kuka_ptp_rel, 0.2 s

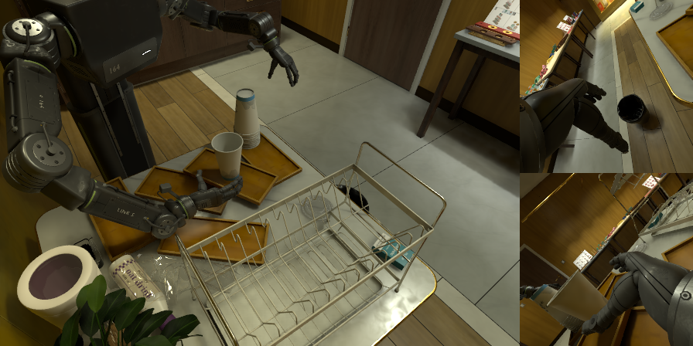R joints 68 41 -125 80 50 53 106, 469 -77 855, -31 95 0, 95 31 0, 81, tips 13 -19 98, 18 98 99, 3 99 100, -10 99 97, -23 94 81. L joints -33 53 31 124 53 -64 12, 384 419 882, 0 0 -100, -100 0 0, 81, tips 13 10 103, 18 -89 104, 3 -89 105, -11 -90 102, -24 -88 86. Torso joints 719. Base. Camera 900 -555 1509, -37 59 -71, 85 53 0

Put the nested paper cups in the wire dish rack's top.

R: PTP_REL {A1 -0.93, A2 -0.52, A3 1.51, A4 2.54, A5 1.72, A6 -2.96, A7 -2.88}
R: SET_thumb({thumb_x 0.1, thumb_y 4.2, thumb_z 3.1})
R: SET_index({index_x 0.1, index_y -4.1, index_z 3.0})
R: SET_middle({middle_x 0.0, middle_y -4.8, middle_z 3.7})
R: SET_ring({ring_x 0.0, ring_y -5.0, ring_z 2.9})
R: SET_little({little_x 0.6, little_y -4.4, little_z 3.8})
L: PTP_REL {A1 0.02, A2 0.01, A3 -0.02, A4 -0.05, A5 0.02, A6 0.02, A7 -0.02}
